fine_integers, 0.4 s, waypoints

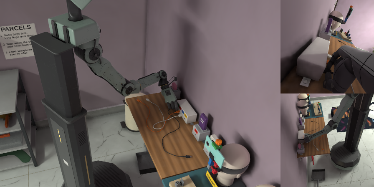R 611 -234 19, 14 -28 -95, -61 -78 14, 3, tips 18 41 128, 24 71 131, 8 54 75, -14 52 67. Base. Camera -643 -1002 1244, 60 53 -60, 67 -74 2
61138,-23441,1897,27462,-9231,3279,287,1782,4081,12789,2399,7132,13089,833,5424,7549,-1350,5184,6704,0,0,0

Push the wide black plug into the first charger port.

61631,-24309,1901,27492,-9207,3296,0,2486,5940,11813,2819,5248,11938,831,5426,7539,-1347,5132,6712,15,0,17
